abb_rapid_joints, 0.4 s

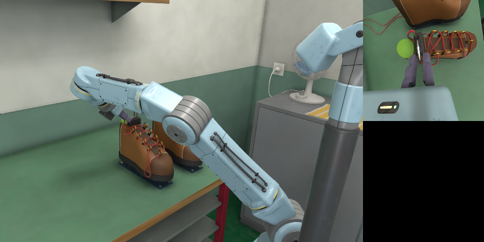R joints -46 41 -41 56 -61 123 -125, 594 142 201, 1 -70 -71, -100 -1 0, 13. Torso joints 340. Base. Camera -193 708 563, 64 -68 -36, -71 -70 5
MoveAbsJ [-45.8,41.2,-41.5,55.6,-60.6,122.8,-124.7], vmax, fine, tool0;
g_MoveTo 13.0;
Set_torso [339.5];
Set_base [0.0,0.0,0.0];

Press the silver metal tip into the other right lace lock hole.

MoveAbsJ [-54.5,50.2,-52.0,61.5,-76.7,120.1,-122.7], vmax, fine, tool0;
Set_base [0.0,-0.1,0.0];
